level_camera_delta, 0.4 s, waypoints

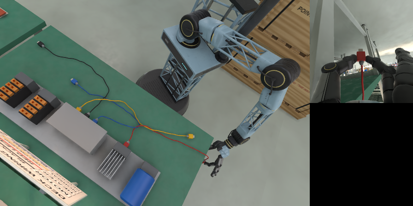R 580 1120 111, -57 68 -46, 43 -23 -87, 20, tips 0 -23 175, 30 102 173, 0 20 177, -30 100 174. Base. Camera 1825, 19 90 40, 98 -21 0

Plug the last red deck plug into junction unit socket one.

R534483492500500500485t500519492i500496502m500472487r500496502 B500500500
